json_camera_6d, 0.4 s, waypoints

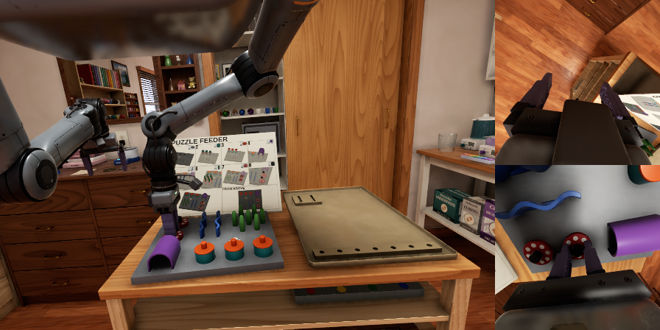R -211 182 670, 8 97 23, 6 22 -97, 27. L -484 14 829, -3 87 49, 92 -16 35, 94. Base. Camera 361, -8 -97 -23
{"right": {"position": [-0.211, 0.182, 0.670], "rotation": [0.995, -0.087, 0.042, 0.061, 0.222, -0.973], "gripper": 0.027}, "left": {"position": [-0.484, 0.014, 0.829], "rotation": [-0.384, -0.464, 0.798, 0.923, -0.161, 0.350], "gripper": 0.094}, "base": [0.000, 0.000, 0.000]}

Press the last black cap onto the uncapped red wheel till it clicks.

{"right": {"position": [-0.210, 0.131, 0.657], "rotation": [0.995, -0.090, 0.040, 0.059, 0.229, -0.972], "gripper": 0.027}, "left": {"position": [-0.484, 0.014, 0.829], "rotation": [-0.384, -0.464, 0.798, 0.923, -0.161, 0.350], "gripper": 0.094}, "base": [0.000, 0.000, 0.001]}
